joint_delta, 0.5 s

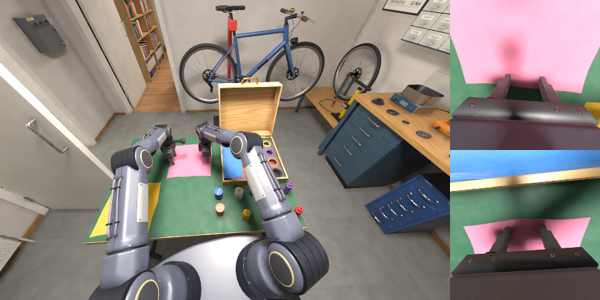R joints -11 79 8 42 -30 67 125, 646 -35 874, 0 0 -100, -99 14 0, 58. L joints -4 76 -8 38 -13 67 -91, 677 173 874, 0 0 -100, -99 14 0, 57. Torso joints 585. Base. Head -12 48. Camera 51 -16 1597, 65 -14 -74, -21 -98 0

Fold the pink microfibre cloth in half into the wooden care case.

R500501499501499497502494 L501503500497500500499494 B500500500
